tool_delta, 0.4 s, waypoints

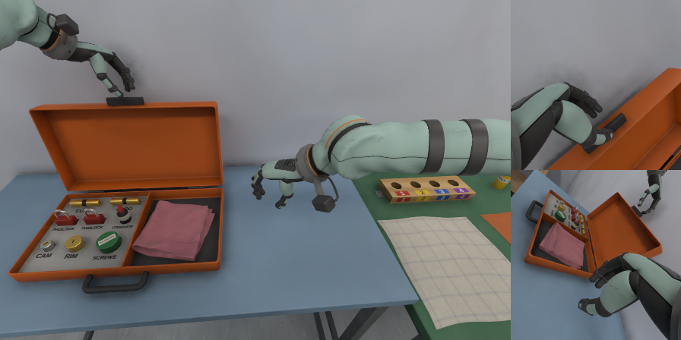R 32 353 332, -11 99 7, -85 -14 51, 30, tips 13 18 105, 18 61 105, 3 61 105. L -290 205 522, 37 93 -3, -11 1 -99, 30, tips 13 -18 104, 18 -61 105, 3 -61 106. Base. Camera 493, 1 64 77, 100 -1 0

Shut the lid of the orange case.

R500500500500500500501t500500500i500501500m500500500 L491504515500500500501t500500500i500500500m500500500 B500500500
